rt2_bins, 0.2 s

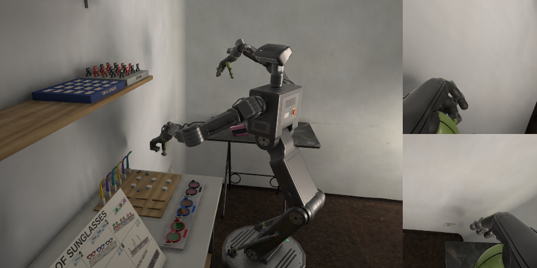R 481 -177 453, 0 0 -100, 100 0 0, 96, tips 15 -12 123, 21 106 124, 4 106 125, -13 107 122, -28 104 102. L 537 368 55, 8 3 -100, -100 4 -7, 24, tips 16 -19 107, 16 -73 108, 6 -43 74, -10 -40 66, -21 -39 59. Base. Camera -700 1476 782, 60 -72 -34, -77 -64 1

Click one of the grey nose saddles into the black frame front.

0 128 128 128 128 128 128 0 128 128 128 128 128 128 128 128 128 128 128 128 128 128 128 114 149 127 127 132 92 211 129 128 126 129 134 128 128 127 128 127 128 128 128 127 128 128 128 128
